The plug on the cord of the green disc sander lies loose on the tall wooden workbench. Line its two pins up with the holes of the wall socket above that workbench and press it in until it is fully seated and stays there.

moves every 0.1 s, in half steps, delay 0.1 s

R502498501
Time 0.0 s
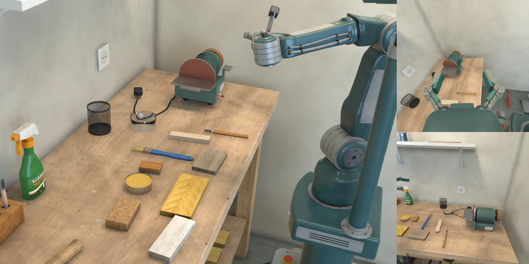C529 R551626624503515599598517495070

B505499500
B518497500
R499498504 B533494500
B544492501
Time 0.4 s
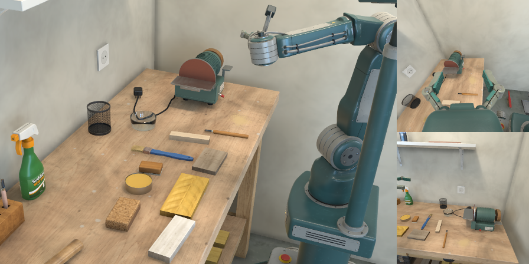C529 R547626626502515599598517495070

B545492501
B538493500
B522496500
hold
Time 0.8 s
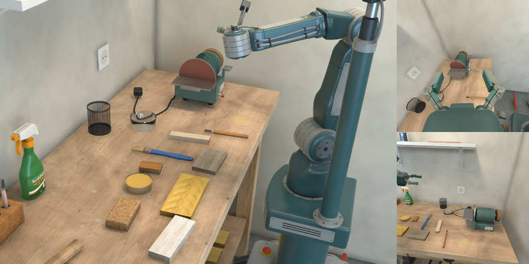C529 R531626635503515599598517495070

hold
hold
hold
hold
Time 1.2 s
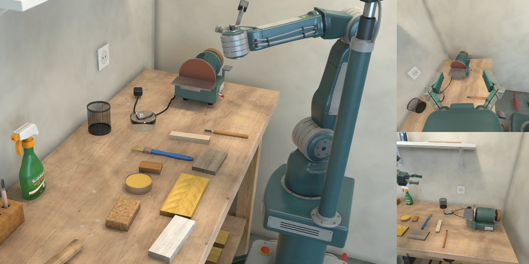C529 R531626635502515599598517495070

hold
R492508515500506494489
R480520531499512488500
R466534543497516482500
R458544549497518480500
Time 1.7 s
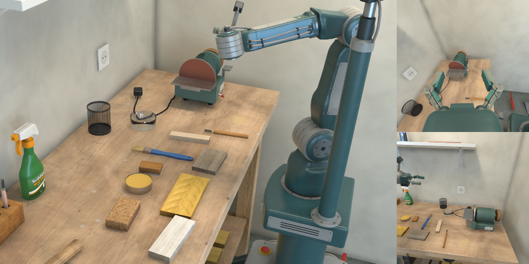C529 R529628638508515599599513491062

R449552556492518479500
R443558564488516479500
R440560567486514481500
R439560565483512484500
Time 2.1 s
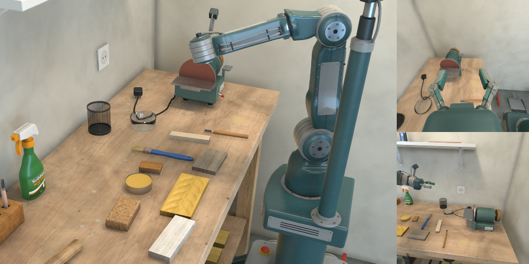C529 R518639650523518596597497477059

R437560565482508486500
R438560567481506491500
R438558567478504494500
R437558565476502496500
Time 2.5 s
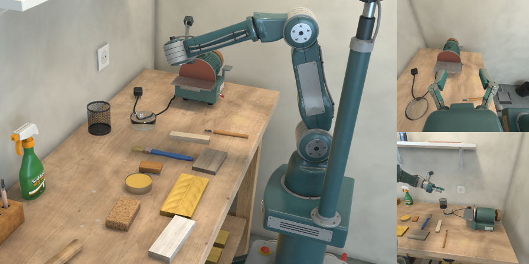C529 R504652664532527591594483471059

R437558565477500500500
R437558565476496503500
R435556566476494505500
R437556563477492506500
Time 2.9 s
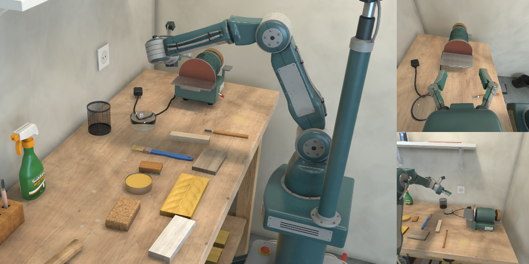C529 R490665678534542584594477474059

R437558565476490509500
R437556565476490511500
R435558564479488512500
R435558564479484514500
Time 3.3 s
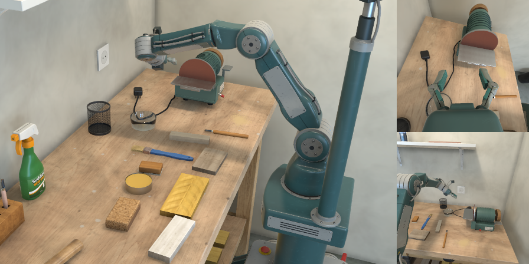C529 R477678692527558577596479482059

R439558563480482516500
R439560563482482517500
R441564562483482519500
R444566559485480519500
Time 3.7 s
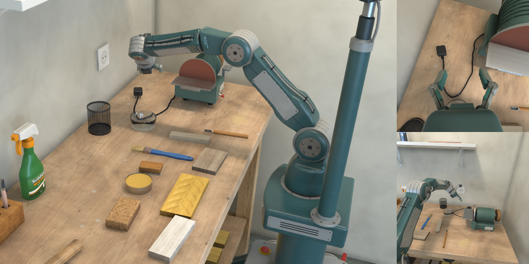C529 R463692706512571570599487496059

R456560552488482516500
R470550540489486511500
R481538528492490508500
R490528517
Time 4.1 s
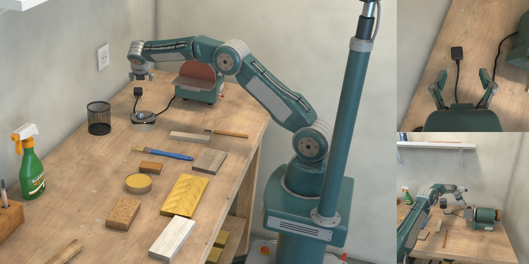C529 R453705717497578563600498508059

R495512505
R500502500
hold
R502496499
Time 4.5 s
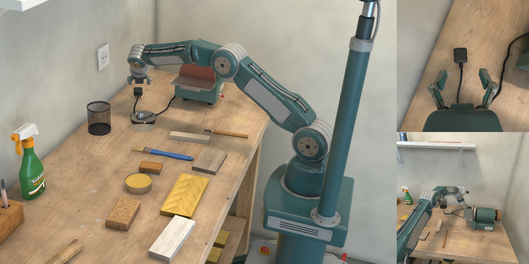C529 R452710720494579561599500510059

R501498502
R497508511500498500500
R493522521498496501500
R492536531
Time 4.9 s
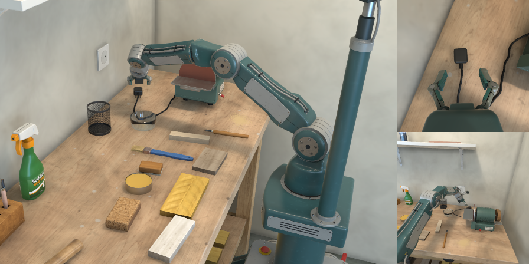C529 R451710721494579561599500511059

R492540538501498502500
R495540535
R497534528
R500524521
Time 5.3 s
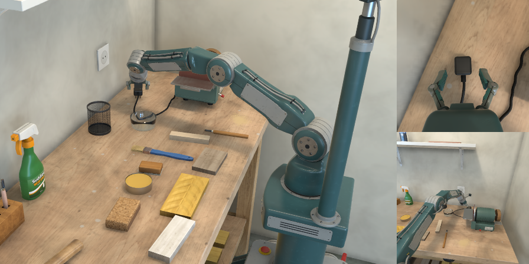C529 R449719728492579561599500512059

R500514515
R502504506
R502500501
hold
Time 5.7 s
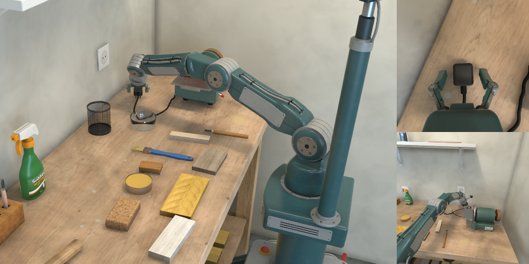C529 R449723731492579561599500512059

hold
R501496498
hold
R503494497
R503492497
hold
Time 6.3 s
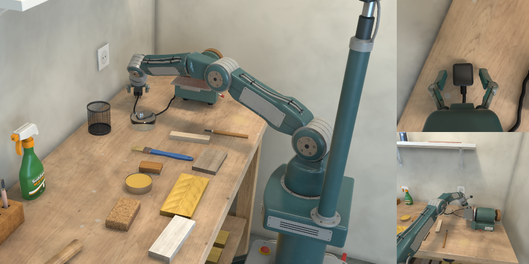C529 R449723731492579561599501512059

R501496498
hold
hold
R502496499500500500460
R502496499500500500460
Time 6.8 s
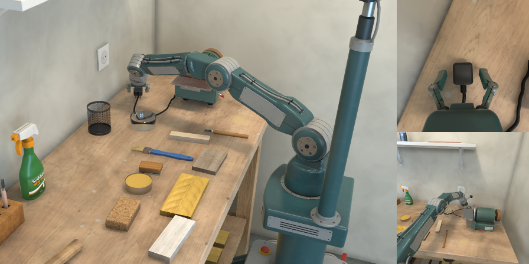C529 R449723731492579561599501512059

R502498499500500500460
R504498499500500500460
R504498499500500500490
R502498499500500500490
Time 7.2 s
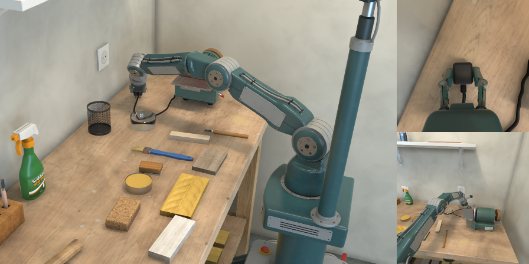C529 R449723731492579561599500512035

R502498499500500500490
hold
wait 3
R503480495
R502458491501500504500
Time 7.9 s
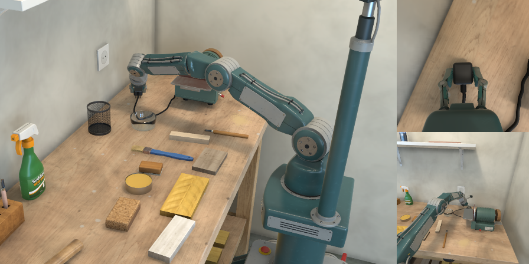C529 R449723731492579561599500512035

R500436484497504513500
R500428477492510523500
R499428473485520535500
R499438473477528544500
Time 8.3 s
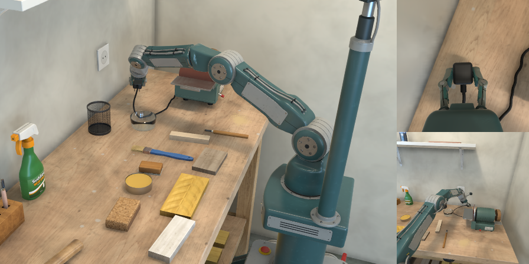C529 R449712728487579560599510509035

R501450473472532547500
R501456473470534548500
R499460473467536547500
R499464473467538545500
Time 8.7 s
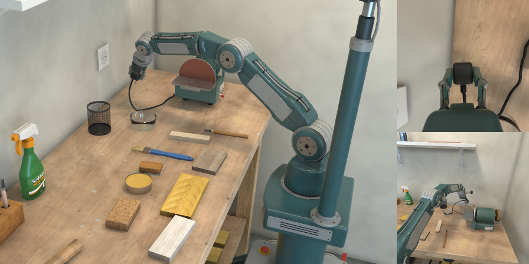C529 R448701722472582549589542482035

R501466475464538543500
R503466474464538541500
R501464475462538542500
R499464473461540540500
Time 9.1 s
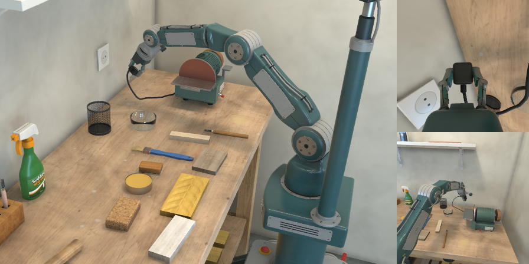C529 R448694717457582538562557446035

R499466475461540538500
R499466475459540539500
R500464477457540539500
R496464478457540539500
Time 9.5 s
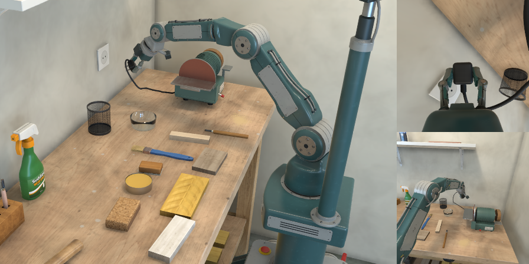C529 R447688711443577530525550417035

R492466479456540537500
R487466483458538537500
R483472490463534531500
R482478495468526526500
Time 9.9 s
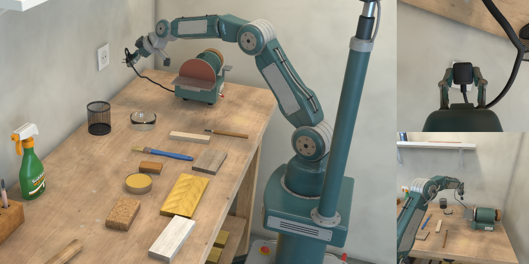C529 R445681708431568525487522403035

R481486499477518521500
R484490500485512514500
R490494501494506508500
R498494501499502502500
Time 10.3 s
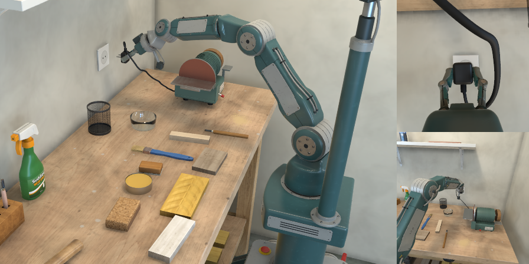C529 R441678707425561524470501405035

hold
hold
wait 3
R504498499
hold
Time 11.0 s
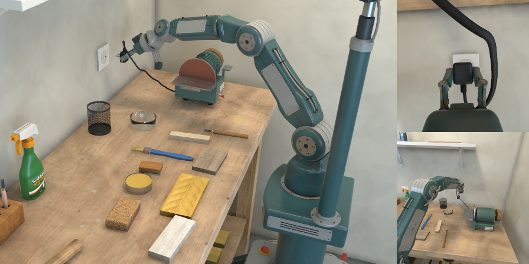C529 R440678708424561525469500405035

R502496499
hold
hold
R491502498
R481506499498500501500
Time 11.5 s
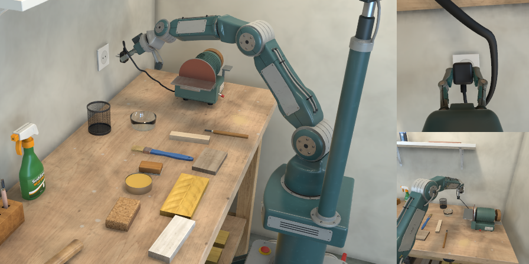C529 R440678708424561525469500405035

R473510501498498501500
R472506504
R472506504
R476500503500500500500
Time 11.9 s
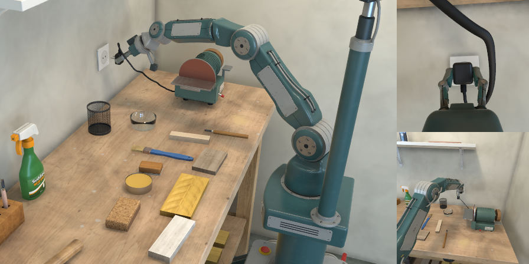C529 R435681708424561523470499405035

R480498503
R486496502
R494496500
hold
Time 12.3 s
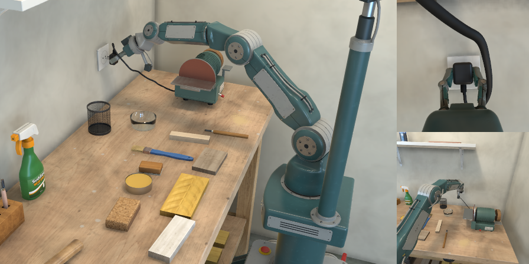C529 R430681709424561523470499405035

hold
hold
R500494500
R498494501
R494496502
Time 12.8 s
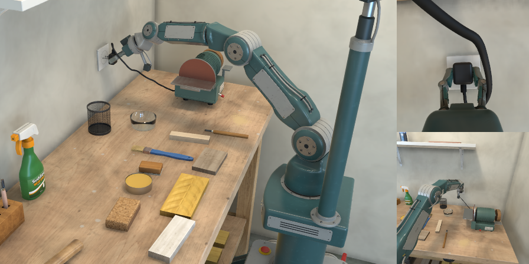C529 R430681709424561523470499405035

R492496500
R488496501
R487496504
R485494504500498500500
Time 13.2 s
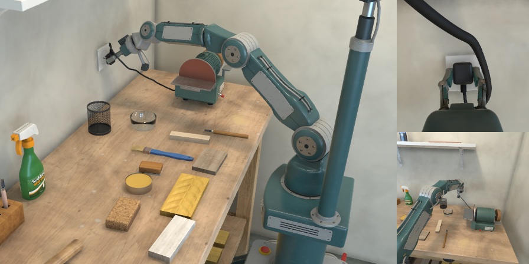C529 R427681710424561523470499405035

R481494505
R479496506
R481498505
R481500505
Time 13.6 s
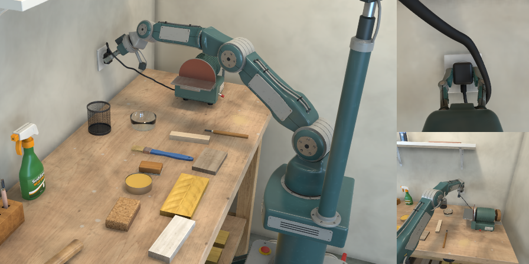C529 R425681711425562522472499404035

R483500505
hold
hold
R492498502
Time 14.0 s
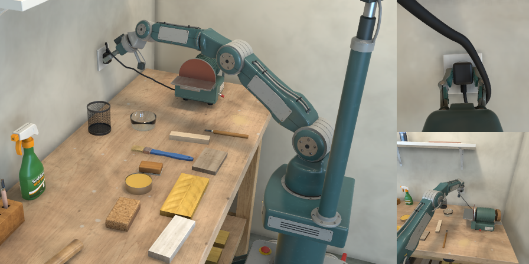C529 R424681711425562522471499404035

R498496501
R504494499
R506494498
hold
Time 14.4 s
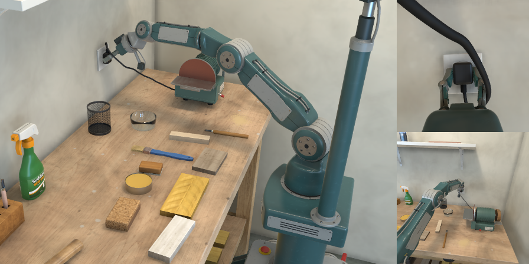C529 R424681711425562522471499404035

hold
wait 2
R506494498501500502521
hold
hold
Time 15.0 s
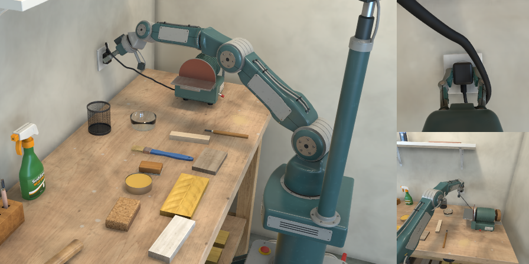C529 R424681711424561523471499404038

R501496498
hold
hold
R507492494
R514486492
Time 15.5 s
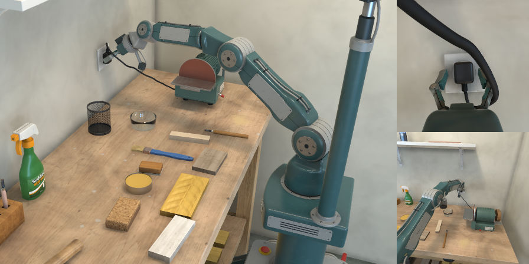C529 R425681711424561522471499404056

R528478490
R541474484499500498500
R559470479
R573470473
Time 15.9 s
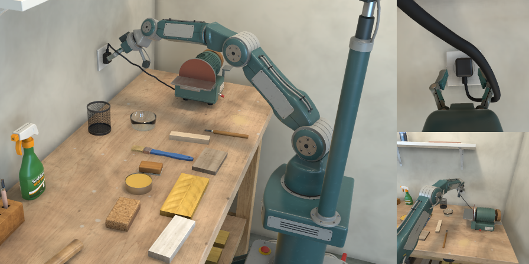C529 R430678710424561523471499404055

R579470470
R571474472499498498500
R561476473
R548478472
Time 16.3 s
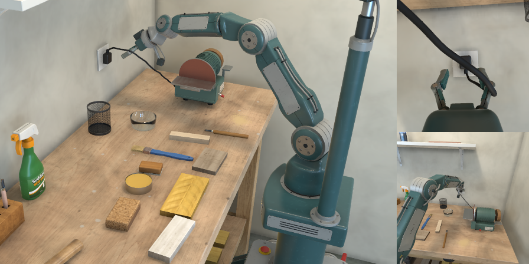C529 R443675707425562523470499405052

R534480474
hold
R513480480
hold
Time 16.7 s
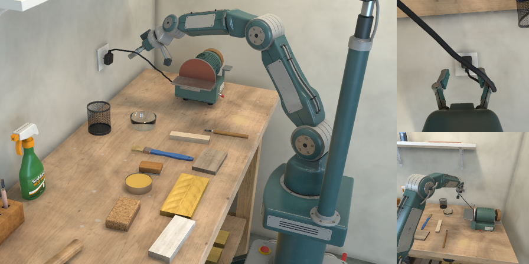C529 R449674705426562524469500405051

hold
R498484486
R485488492499494504500
R470492496
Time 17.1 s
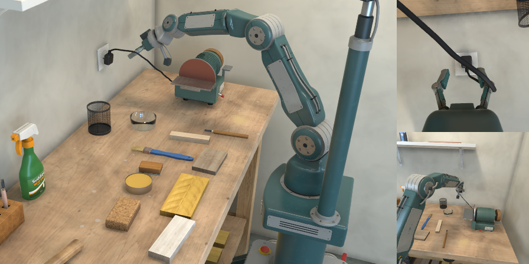C529 R448674705426563524469500405052

R459496501
R455496502
R457496502
R465496500
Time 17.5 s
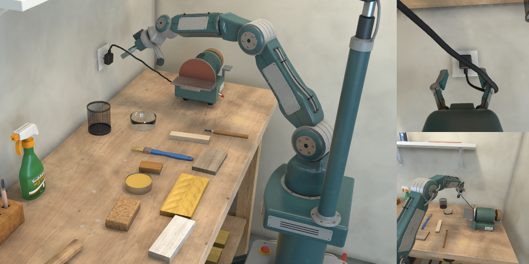C529 R440675707424561522471499404055

R475496499
R487496497
hold
R499496496500502500500
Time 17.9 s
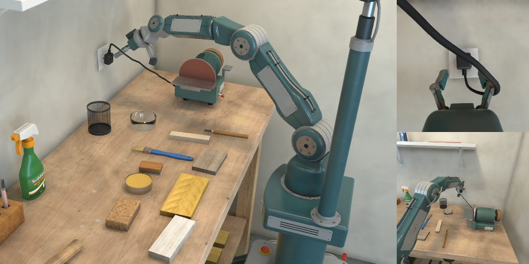C529 R435675708424561522472499404056

hold
hold
R493500498
R484508500
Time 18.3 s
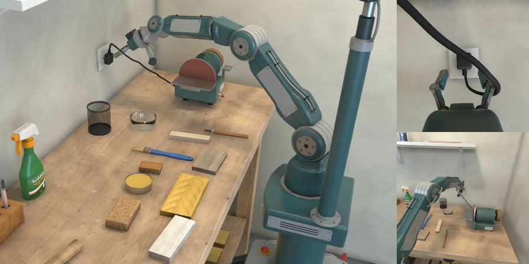C529 R434675708424561523471499404056

R476516503
R474518503
R476518505
R481516505
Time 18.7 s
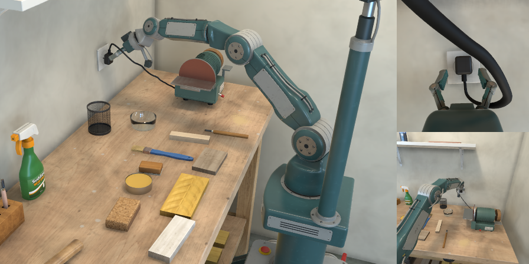C529 R430678709424561522471499404056

R487510504
R492504502
R496502501
R500498500
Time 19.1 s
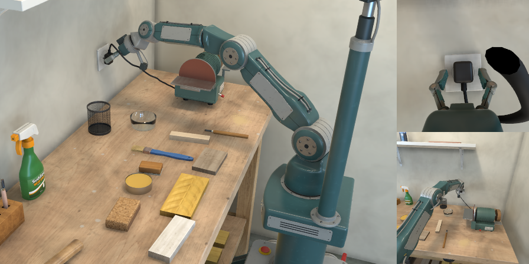C529 R426681710424561522471499404056

hold
hold
hold
R502496499500500500460
R502496499500500500460
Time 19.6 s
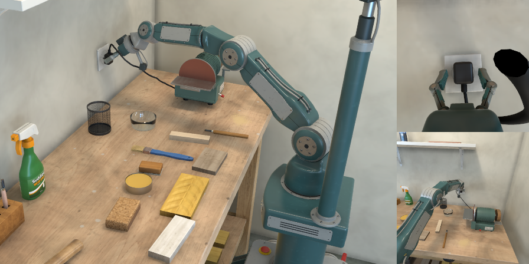C529 R426682710424561523471499404056

R502498499500500500460
R502498499500500500460
R502498499500500500490
R502498499500500500490
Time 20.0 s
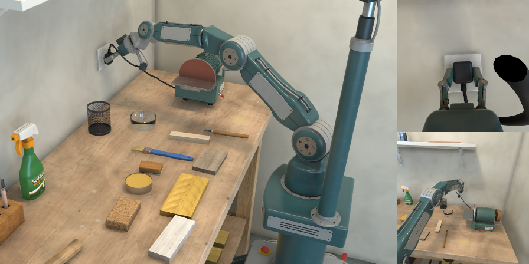C529 R426681710424561522471499404035

R502498499500500500490
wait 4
R496498501
R492496502
R485498504
R479500506
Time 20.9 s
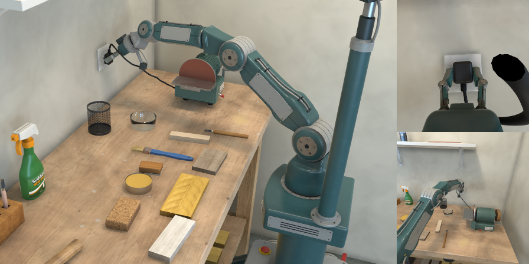C529 R426681710425562522471499404035

R477502506
R477502506
hold
hold
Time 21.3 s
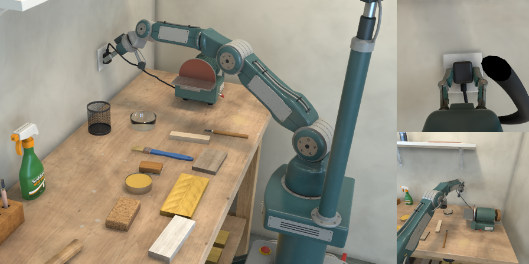C529 R424681711425563522471499404035

R492502502
R498500501
R502498499
R506496498
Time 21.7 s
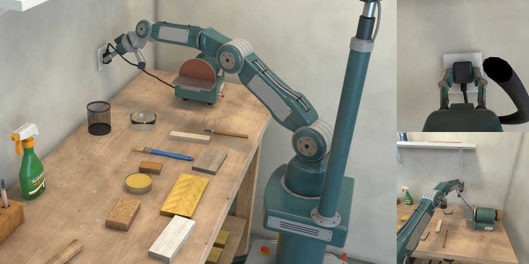C529 R424681711425562522471499404035

hold
hold
R504496499501500502514
hold
